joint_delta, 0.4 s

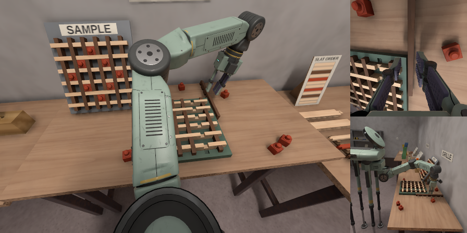R joints -8 116 92 77 71 110 -67, 710 -240 66, -1 28 -96, -1 -96 -28, 30. Torso joints 506. Base. Head -7 47. Camera 235 -10 415, 68 -8 -73, -12 -99 0

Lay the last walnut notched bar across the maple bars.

R510497505488506498505498 B500500500 E499500
